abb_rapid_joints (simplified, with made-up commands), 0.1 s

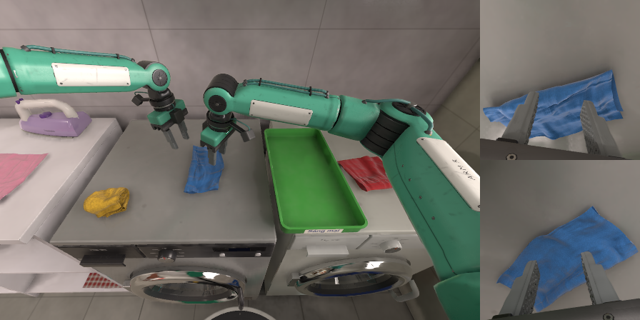R joints 89 13 -84 93 86 -87 17, 569 70 96, 7 14 -99, -88 47 0, 46. L joints 115 35 -124 89 121 -70 -76, 638 200 99, -7 -15 -99, 89 -46 1, 46. Torso joints 567. Base. Head 0 45. Camera 137 1 510, 71 0 -71, 0 -100 0
T_ROB_R: MoveAbsJ [88.7,12.7,-84.3,92.6,86.3,-87.0,17.5], v10, fine, tool0;
T_ROB_R: g_MoveTo 46.0;
T_ROB_L: MoveAbsJ [115.4,34.8,-124.3,88.9,121.2,-69.5,-76.3], v10, fine, tool0;
T_ROB_L: g_MoveTo 46.2;
Set_torso [566.9];
Set_base [0.0,0.0,0.0];
Set_head [0.0,44.9];

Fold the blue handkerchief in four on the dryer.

T_ROB_R: MoveAbsJ [87.2,13.3,-83.7,89.2,87.1,-85.2,-0.2], v150, fine, tool0;
T_ROB_L: MoveAbsJ [114.7,37.2,-123.1,94.0,118.5,-66.1,-59.3], v300, fine, tool0;
Set_torso [568.1];
